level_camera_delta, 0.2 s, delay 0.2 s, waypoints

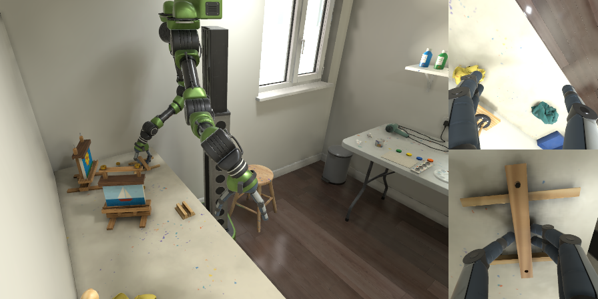R -514 929 1545, 0 100 0, 84 0 55, 23, tips 0 -21 145, 12 19 147, -12 19 147. L 60 574 658, 1 100 -4, 98 -2 -21, 126, tips 0 75 145, 12 -74 147, -12 -74 147. Base. Camera 955, 1 47 88, 100 -1 0

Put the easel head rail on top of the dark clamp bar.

R500500500500501501482t500511496i500491497m500491497 L500500500500500500500 B500500500
